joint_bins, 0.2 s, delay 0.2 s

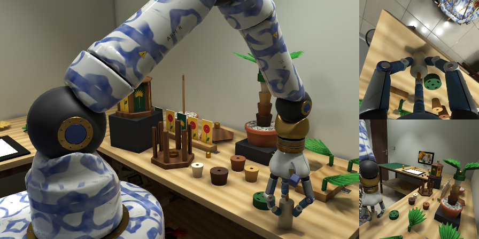R joints 20 44 1 102 -2 33 -108, 503 -159 812, 0 -1 -100, -1 100 -1, 28, tips 0 -23 146, 19 11 146, -19 10 146. Torso joints 540. Base. Camera -186 -444 1247, 71 64 -29, 66 -75 -2

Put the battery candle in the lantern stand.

128 120 129 129 128 135 128 23 128 128 128 128 128 128 128 128 128 128 128 128 128
